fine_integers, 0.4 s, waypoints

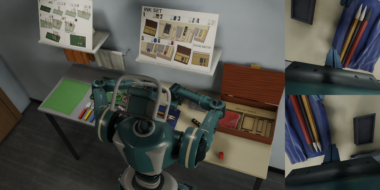R 481 37 42, 7 9 -99, 100 -3 6, 2. L 484 173 46, 7 -11 -99, -100 1 -7, 2. Base. Camera -568 -419 1512, 56 36 -75, 39 -91 -15
48140,3724,4236,-22285,-21754,-1765,172,48382,17264,4618,21836,-22122,1897,178,0,0,0

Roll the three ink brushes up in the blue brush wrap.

46132,3633,5431,-22957,-22172,-3216,2,46326,17266,5854,22435,-22582,3297,0,8,0,1
